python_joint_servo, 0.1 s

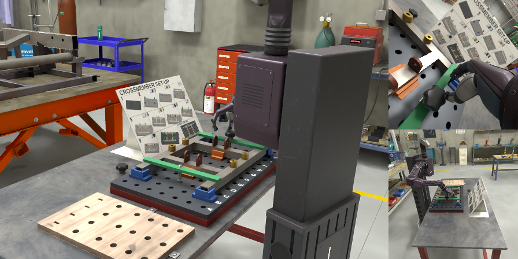R joints 63 76 -81 114 62 -42 24, 466 -270 99, 1 0 -100, 92 39 0, 37, tips 11 19 104, 20 69 106, 6 70 105, -8 34 56, -18 32 50. Torso joints 694. Base. Camera -581 863 588, 70 -65 -31, -67 -74 3
arm.servo_j([1.105, 1.320, -1.415, 1.985, 1.078, -0.736, 0.423])
arm.gripper.move(0.037)
arm.move_thumb(0.011, 0.019, 0.104)
arm.move_index(0.020, 0.069, 0.106)
arm.move_middle(0.006, 0.070, 0.105)
arm.move_ring(-0.008, 0.034, 0.056)
arm.move_little(-0.018, 0.032, 0.050)
torso.move(0.694)
base.move(0.000, 0.000, 0.000)

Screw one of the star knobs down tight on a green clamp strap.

arm.servo_j([1.085, 1.368, -1.420, 2.030, 1.064, -0.715, 0.430])
arm.gripper.move(0.048)
arm.move_thumb(0.009, 0.007, 0.104)
arm.move_little(-0.017, 0.032, 0.050)
